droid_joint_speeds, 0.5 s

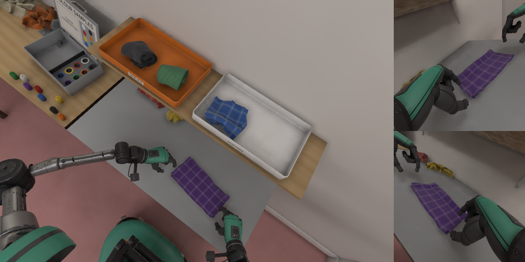R joints 54 76 -72 129 37 -27 56, 448 -142 74, 11 35 -93, 90 35 24, 26, tips 15 18 124, 15 76 125, 6 43 74, -10 40 66, -21 39 60. L joints 35 65 -44 115 78 -34 5, 482 147 73, 2 -39 -92, -83 51 -23, 25, tips 15 -19 125, 15 -75 126, 6 -44 75, -10 -40 66, -21 -39 59. Torso joints 221. Base. Camera 322 3 978, 38 15 -91, 58 -81 11

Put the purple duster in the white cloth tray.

[0.59, -0.43, -0.35, -0.48, 1.22, -0.16, -1.43, 0.55, 0.000, -0.010, 0.000, 0.000, 0.010, 0.000, 0.000, 0.000, 0.000, 0.000, 0.000, 0.000, 0.000, 0.000, 0.000, 0.04, -0.07, -0.01, 0.01, -0.25, -0.13, 0.42, 0.54, 0.000, 0.014, 0.000, 0.000, -0.014, 0.000, 0.000, 0.000, 0.000, 0.000, 0.000, 0.000, 0.000, 0.000, 0.000, 0.001, 0.000, 0.000, 0.000]
